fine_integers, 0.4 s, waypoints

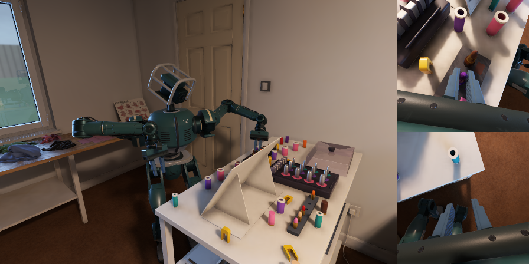R 376 -141 131, 19 8 -98, 41 -91 0, 33. L 206 489 80, 47 -42 -78, -67 -74 0, 14. Base. Camera 1306 -232 603, -91 28 -30, 31 95 -3
37583,-14068,13094,-30140,-6503,-3212,3332,20636,48932,8043,25714,-9870,9149,1350,0,0,0

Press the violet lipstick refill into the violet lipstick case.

37598,-14065,12998,-30140,-6502,-3213,3332,20644,48927,7004,25780,-9740,9131,744,-15,26,-2
